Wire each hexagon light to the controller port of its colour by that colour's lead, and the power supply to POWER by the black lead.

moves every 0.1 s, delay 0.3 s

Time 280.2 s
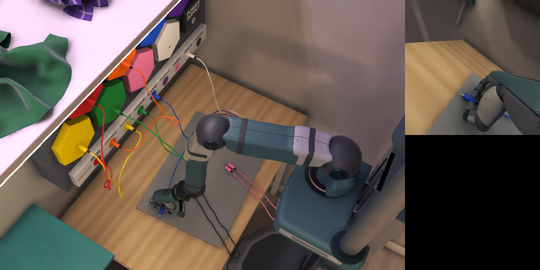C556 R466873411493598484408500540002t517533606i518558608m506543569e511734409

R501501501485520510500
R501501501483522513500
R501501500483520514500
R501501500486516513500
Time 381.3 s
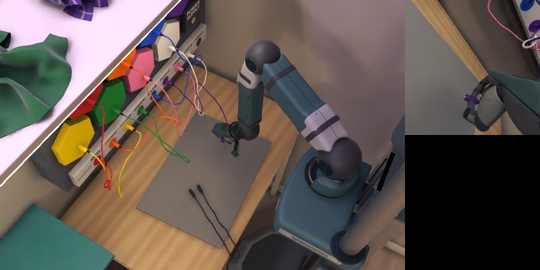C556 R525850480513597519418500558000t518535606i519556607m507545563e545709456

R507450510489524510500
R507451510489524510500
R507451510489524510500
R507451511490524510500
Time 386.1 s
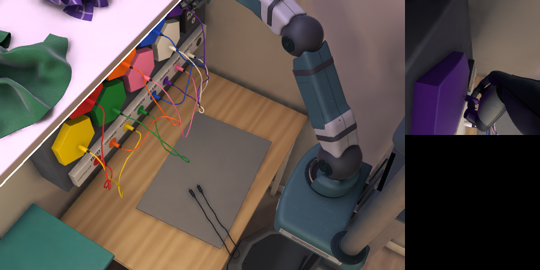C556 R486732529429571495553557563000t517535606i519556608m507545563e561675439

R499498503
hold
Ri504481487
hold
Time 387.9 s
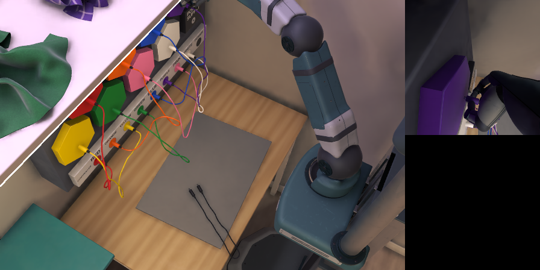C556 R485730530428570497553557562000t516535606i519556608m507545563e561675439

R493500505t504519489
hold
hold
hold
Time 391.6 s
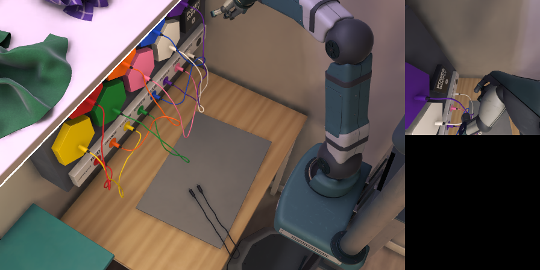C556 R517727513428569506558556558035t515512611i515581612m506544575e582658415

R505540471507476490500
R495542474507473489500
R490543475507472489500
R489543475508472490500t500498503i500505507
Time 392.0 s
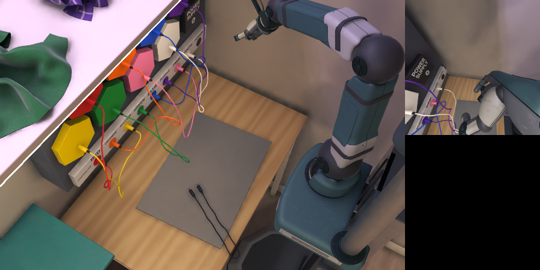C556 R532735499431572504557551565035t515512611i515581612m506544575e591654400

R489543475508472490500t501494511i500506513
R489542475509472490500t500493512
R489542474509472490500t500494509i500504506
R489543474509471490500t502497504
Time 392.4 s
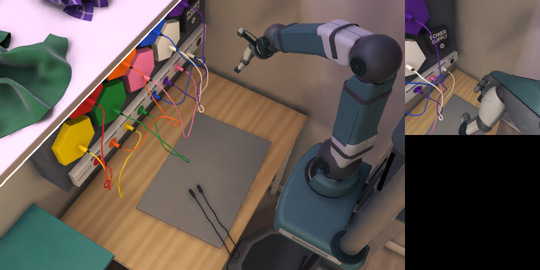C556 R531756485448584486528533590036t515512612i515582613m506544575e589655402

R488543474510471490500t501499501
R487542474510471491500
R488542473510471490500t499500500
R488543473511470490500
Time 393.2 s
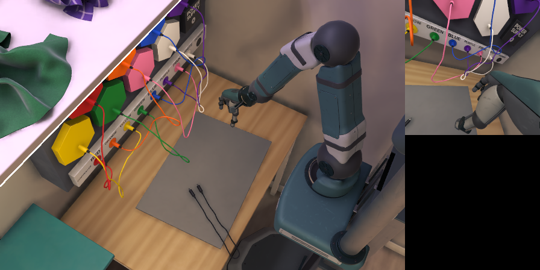C556 R524793464491599487451507587048t516504624i515590625m506544575e572661418

R488543472513469493500
R487543472513469493500
R488543472514469493500
R488543472514469493500
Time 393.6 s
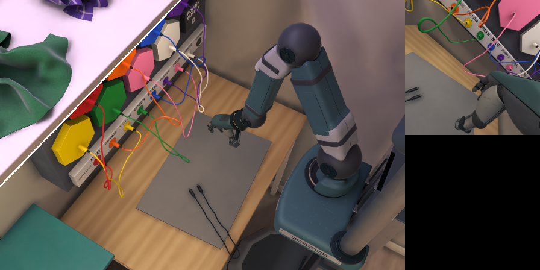C556 R520812453506600505418503557048t515504625i515590625m506544575e555672427

R488542471515469494500
R489543471515469495500
R490545474513473496500
R492545479511478496500
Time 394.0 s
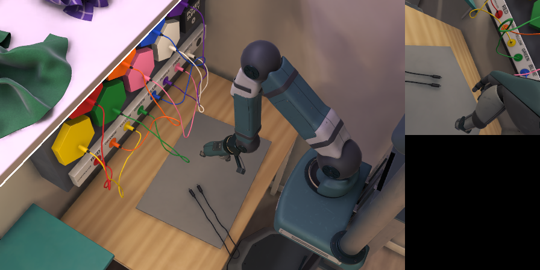C556 R516828444510596526402504520048t515504625i515590625m506544575e535690430

R495539488507487498500
R498531495502495500500
R500517498
hold
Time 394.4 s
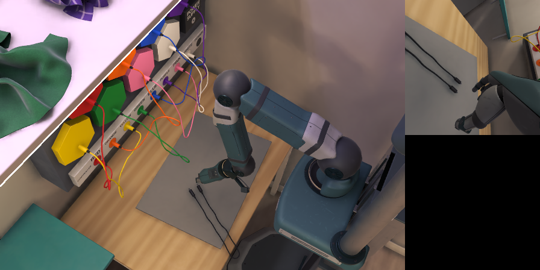C556 R511849434500587550404513476048t515504625i515590625m506544575e520712425

R500500499
hold
R500501500
R498507498500499500500
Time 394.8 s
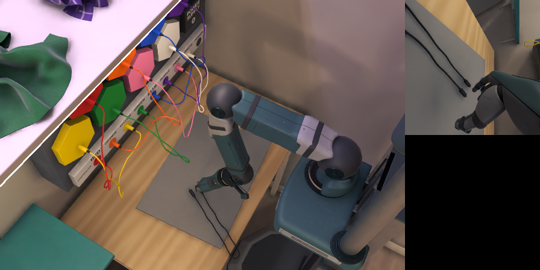C556 R510858433498586552405514472048t515504625i515590625m506544575e517721425

R497514497
R498515498
R499513499
R500511500
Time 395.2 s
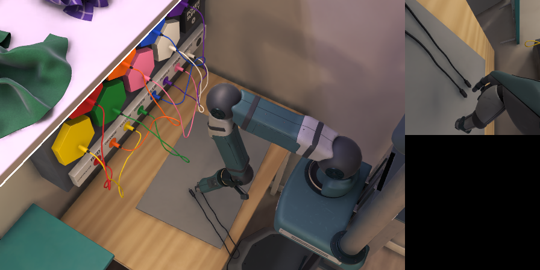C556 R510859432497586551405514472048t515504625i515590625m506544575e517722425

R500509500
R499506499
R497502498500499500500
R492500495500498500500
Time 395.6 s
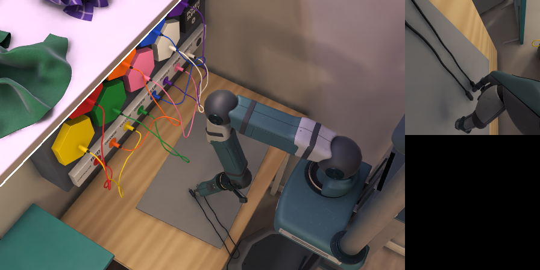C556 R509865432497586551405514471048t515504625i515590625m506544575e516728425

R486499493500496500500
R484500491500496500500
R485500492500496500500t500501498i500497496
R491500496500499501500t501507493i501488483
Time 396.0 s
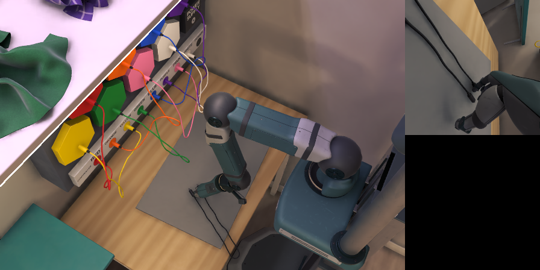C556 R508866431496586551406514470048t515504625i515590625m506544575e515730423

R497500502499502503500t500511484i501489483
R500501504499504503500t500510484i501491487
R501502505499504503500t500509488i501491496
R501502505499504503500t501510495i501489500
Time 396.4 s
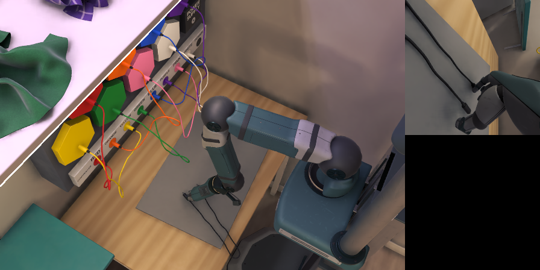C556 R502866428494586551407514466042t516506623i515584620m506544575e514729420

R501502505499504503500t501509498i501495500
R501503505499503504500t501509500i501495500
R501503505499503504500t500499500i501498499m500500499
R501503505499503503500t500503499i501492497m500500497
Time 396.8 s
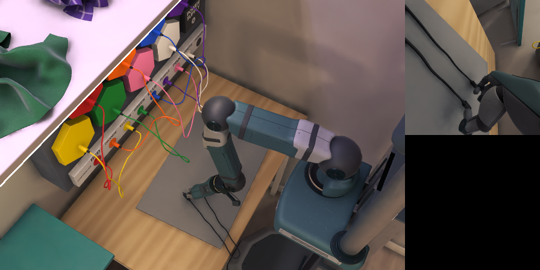C556 R502867430493586550405509471023t516519607i517571608m506544575e514731422

R501503505499503503500t500500499i500498500m500500499
R501504504499503503500t500502500m500500501
R500504503499502502500t500501500i500499501m500500501
R500503502500501501500t501508498i501492497m500500498
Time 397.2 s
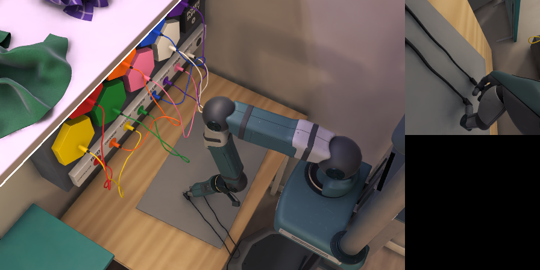C556 R502868432491586550403504475015t517525607i518567607m506543574e515734423

R500503501t500502499i500498499m500501500
R500504500t500500501i499503501m500500501
R500505500
R500504500
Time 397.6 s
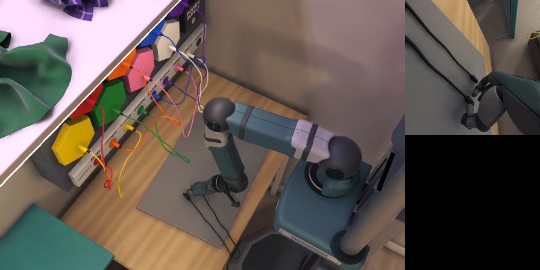C556 R502870433490587549402501479011t517527606i518564607m506543574e515736425

R500504500
hold
hold
hold
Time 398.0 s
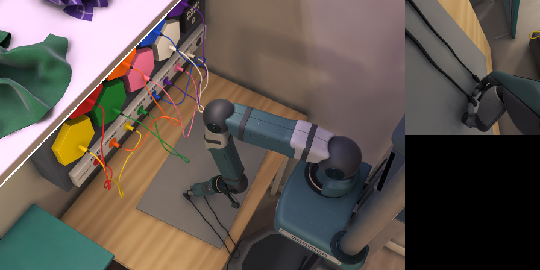C556 R502872433490587549402500479010t517529606i517565608m506543574e515738425

Rt501500500
hold
Ri500501501
hold
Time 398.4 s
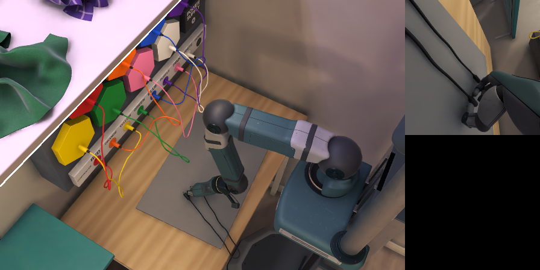C556 R502872433490587549402500479010t517529606i518565607m506543574e515739425

Rt501499500
R501500500t501503500i500497501
Rt500505500i500496500
Ri501495500
R500501501i501495500
Ri501495500
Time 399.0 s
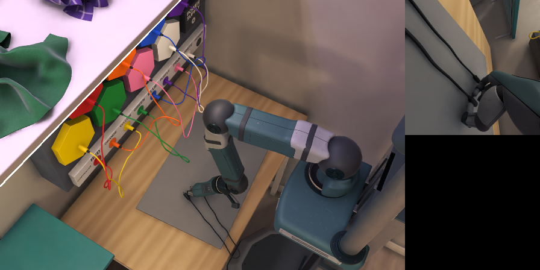C556 R502872433490587549402500479010t518529606i518565608m506543574e515739425

Rt500501500i500495500
Rt500498499i500499499
Rt500499499m500500498
Rt500502499i500498499m500500497
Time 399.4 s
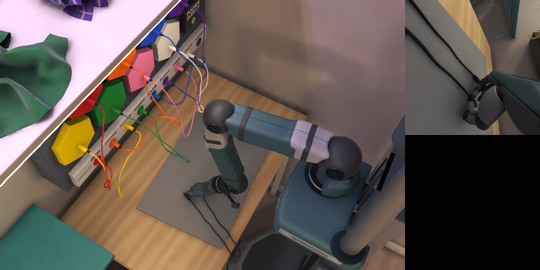C556 R502872433490587549402500479003t517533606i519559608m506543574e515739425

Rm500500497
Rm500500497
Rm500500497
hold
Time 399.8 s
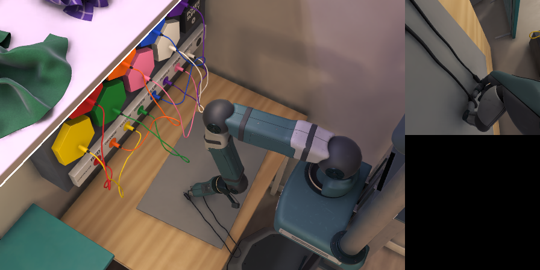C556 R502872433490587549402500479003t517533606i518558607m506543572e515739425

hold
hold
R500495500t501505497i501494497
R500486500t501512494i502488493m500501499
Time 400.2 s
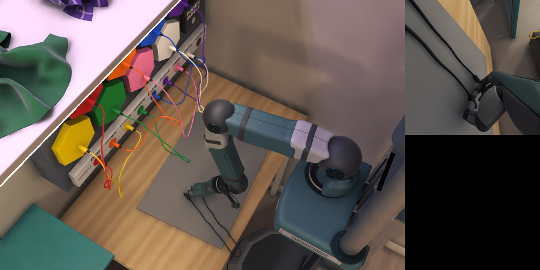C556 R502872433490587549402500479002t517534606i518558607m506543569e515739425

R500473500t502513493i503486492m500500497
R501462502t501509496i502490495
R505457509502500498500t501507497i502492496m500500497
R510456518505499496500t500510495i502490494m500500497
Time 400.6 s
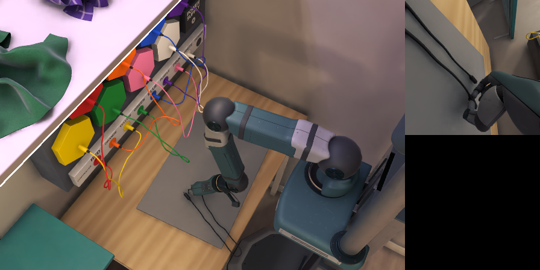C556 R502868433490587549402500479001t518534606i518558607m506544568e515736425

R516462530508498492500t500512494i502488493m500501498
R521469539510497489500t501514493i503487492m500501498
R524473544511497488500t501515491i503485490
R525474546510497488500t502517490i504483488
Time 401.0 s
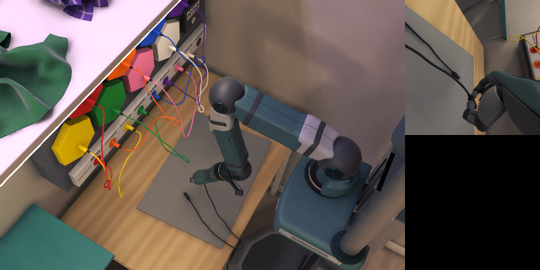C556 R505850438493584553403505478001t518534606i518557608m506544564e519717426

R525474546509496487500t502517490i504483488
R525474546509496487500
R525473546508495487500
R526473546507495487500
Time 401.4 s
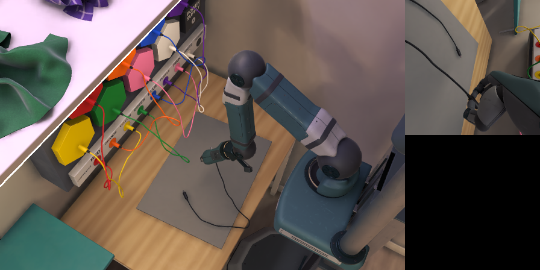C556 R515837457504576565406526476000t518535605i519557608m506545563e531702436

R526474546506494487500
R526474546505494486500
R525473546504493487500
R526473546504493487500
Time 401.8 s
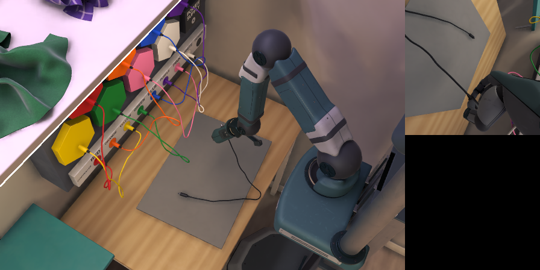C556 R525826476512566574415546473000t518535605i519557608m506545563e545689441

R526474547503492487500
R526474546502492487500
R526474546501491488500
R526474546501491488500
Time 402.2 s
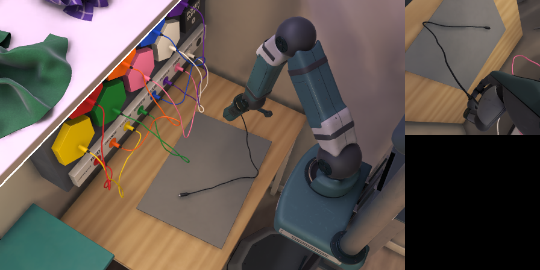C556 R536814495516559580429563468000t518535605i519557608m506545563e559680443

R522474546500490489500
R515476547500489489500
R499481548500488491500
R481488547500488494500
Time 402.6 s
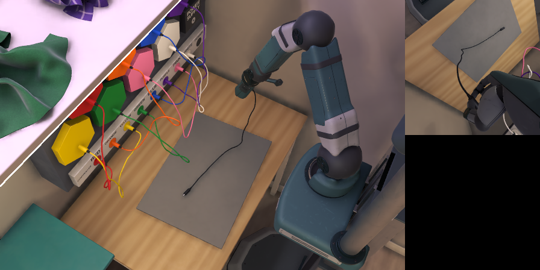C556 R544804512515555582445574461000t518536605i519557608m506545563e569675444

R466495541500490496500
R457500534500493499500
R453503529501494500500t501514493i504484489
R452504527501494500500t501516491i504483487
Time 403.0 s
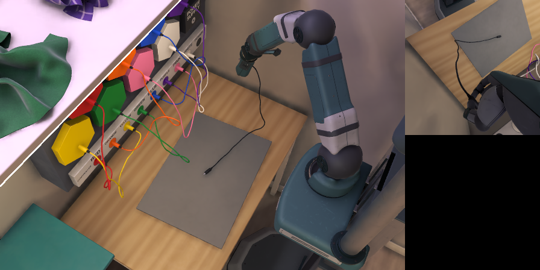C556 R541795535506554584464580452000t518536605i519557608m506545563e570679448

R452504527500495500500
R453504526500495500500
R461503522501496501500
R470501516501497501500
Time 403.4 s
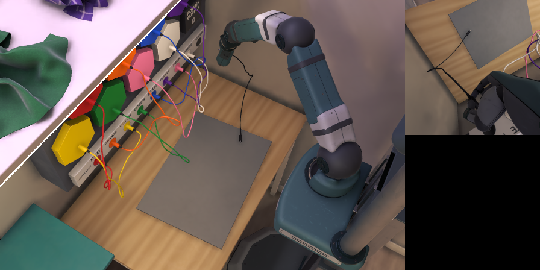C556 R524796546500554584469580449000t518535605i519557608m506545563e562690455

R484500508
Rt501514493i503484488
Rt501510495i503487491m500501499
Rt500506498i502491494
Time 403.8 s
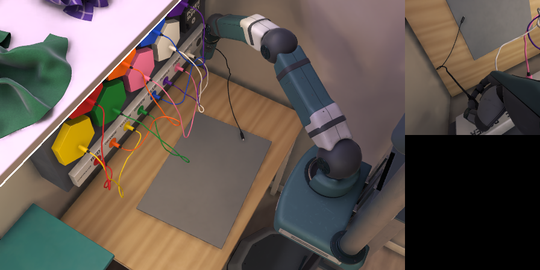C556 R506798556495554584472580447000t518536605i519557608m506545563e554704460

Rt500505498
R500500500
hold
hold
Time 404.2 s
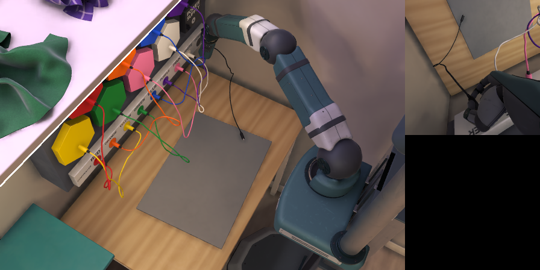C556 R506798556495554584472580447001t518535606i519557608m506546562e554705460

R500500500
hold
hold
R500500501502502502500
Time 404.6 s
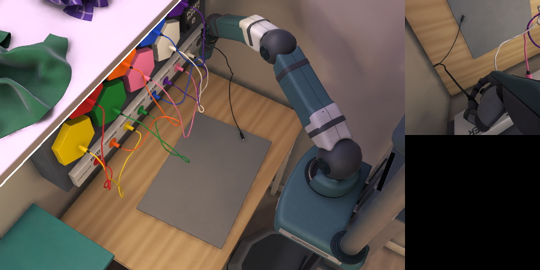C556 R506798556495554584472580447001t517535606i520557608m506546562e554705460

R500501502503504504500
R499501503504504505500
R498501504503503504500
R499501502502502502500
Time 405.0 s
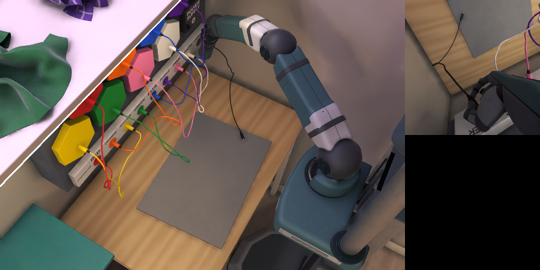C556 R506798556495553585470580448001t517535606i520557608m506546562e554705460

hold
R500499500
hold
hold
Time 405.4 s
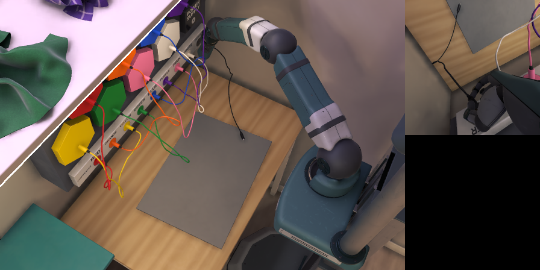C556 R505798558496549587463580453001t517535606i520557608m506546562e554705460

hold
R499500501t502506498m500499501
R498501502500501501500
R498501502
R498501501
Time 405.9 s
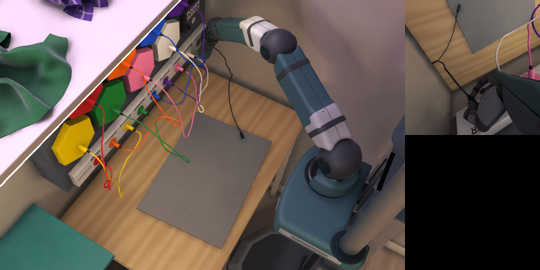C556 R505798558496549587463581454001t517535606i520557608m506546562e554705460

R498499501
R498499502
R497500501
R497501500t500508497i500490493
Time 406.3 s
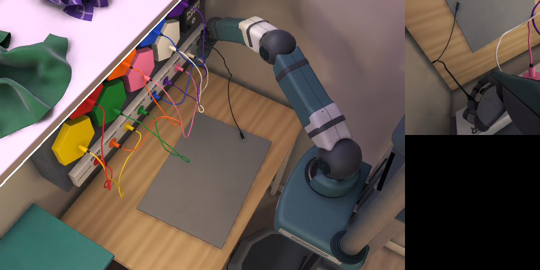C556 R504799558497549587462580454001t518534606i520557607m506545563e554706460

R498500501t501511496i501488492
R498498501t501513494i502487490
R498496501500499500500t501514493i504485489
R497495500499499499500t501516492i504483488
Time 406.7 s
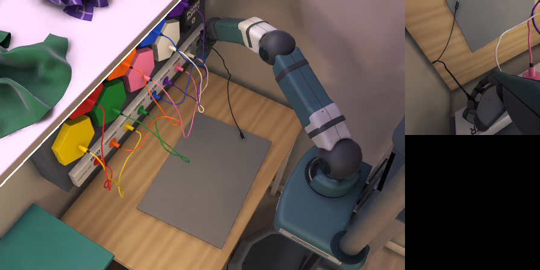C556 R504799558497549587462580454001t519534606i518557607m506545563e553707460

R496495500t501516492i504483487
R496495500500499500500
R496495500500499500500
hold
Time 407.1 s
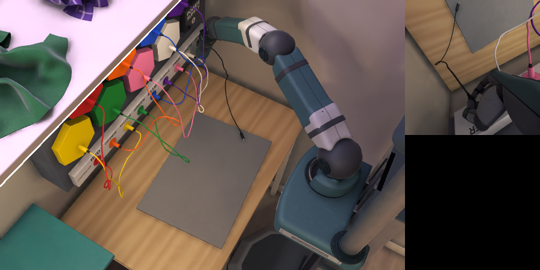C556 R503799558496550586464580452001t520535606i519557607m506545563e553707460

hold
hold
hold
hold
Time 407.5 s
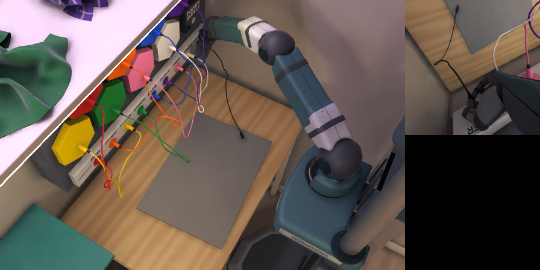C556 R503798557496551586464580451001t520535606i519557607m506545563e553707460

hold
R497498502
R497499502
Rt500518489i504482488
